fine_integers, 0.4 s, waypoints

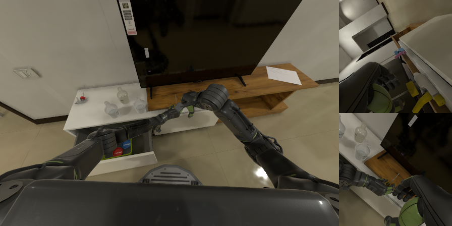R 418 -70 691, 0 0 -100, 94 35 0, 46, tips 15 16 124, 21 77 125, 4 77 126, -13 78 122, -28 80 109. L 597 -25 490, 97 -14 -18, 14 99 -1, 26, tips 15 -26 124, 21 -67 125, 4 -67 125, -12 -68 122, -27 -70 109. Base. Camera 93 2 1140, 57 2 -82, 4 -100 0
41806,-6997,69132,-17919,-25796,56,4586,1475,1646,12446,2077,7726,12518,385,7739,12557,-1256,7784,12181,-2752,7986,10938,59743,-2464,48975,1195,17502,-1126,2598,1519,-2638,12397,2095,-6742,12525,401,-6730,12523,-1215,-6825,12198,-2732,-6997,10907,0,0,0

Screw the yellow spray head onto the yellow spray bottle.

41804,-6982,69135,-17915,-25793,53,4619,1476,1660,12463,2075,7744,12520,387,7696,12569,-1259,7850,12174,-2757,8005,10920,61555,-2690,48740,1123,17514,-1099,2607,1510,-2663,12412,2092,-6747,12523,403,-6722,12545,-1217,-6819,12201,-2742,-7024,10901,-3,18,0
